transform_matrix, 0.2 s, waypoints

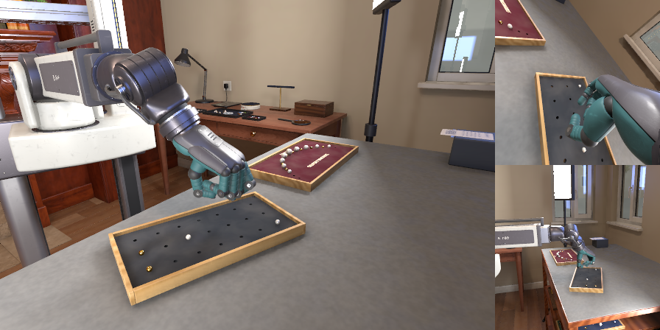R 598 171 50, -4 -3 -100, 71 70 -5, 6, tips 17 30 104, 18 66 105, 7 36 87, -9 31 79, -18 32 70. Camera 998 -50 282, -77 53 -34, 57 82 -2
matrix: -0.702 0.711 -0.040 0.598 0.712 0.701 -0.028 0.171 0.008 -0.048 -0.999 0.050; gripper: 0.006; thumb: 0.017 0.030 0.104; index: 0.018 0.066 0.105; middle: 0.007 0.036 0.087; ring: -0.009 0.031 0.079; little: -0.018 0.032 0.070

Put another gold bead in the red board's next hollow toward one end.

matrix: -0.604 0.796 -0.043 0.618 0.797 0.603 -0.033 0.118 0.000 -0.054 -0.999 0.050; middle: 0.007 0.036 0.086; ring: -0.009 0.031 0.077; little: -0.017 0.032 0.070
